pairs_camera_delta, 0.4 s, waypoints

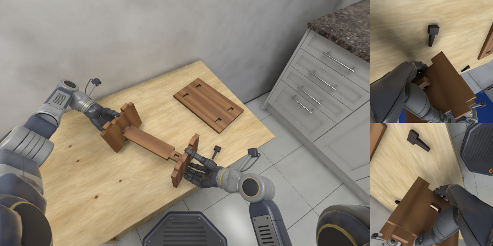R 10 119 601, -84 -44 30, 2 54 84, 96, tips 16 -11 123, 21 112 121, 4 111 123, -13 111 120, -28 103 103. L -230 5 674, 87 31 -37, -13 -58 -80, 96, tips 16 10 123, 21 -113 120, 4 -112 122, -12 -112 119, -28 -104 102. Base. Head 0 57. Camera 689, 0 -54 -84

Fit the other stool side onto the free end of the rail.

R: position x=-6 y=-3 z=+1 grip=-3 thumb thumb_x=+0 thumb_y=+38 thumb_z=+2 index index_x=-1 index_y=-25 index_z=+6 middle middle_x=+1 middle_y=-13 middle_z=+2 ring ring_x=+1 ring_y=-9 ring_z=+2 | L: position x=+5 y=+3 z=-2 rotation rx=-0.1 ry=+0.1 rz=-0.1 grip=-4 thumb thumb_x=-2 thumb_y=-32 thumb_z=+2 index index_x=+0 index_y=+21 index_z=+6 middle middle_x=+0 middle_y=+11 middle_z=+2 ring ring_x=+0 ring_y=+9 ring_z=+3 little little_x=+0 little_y=-1 little_z=+0
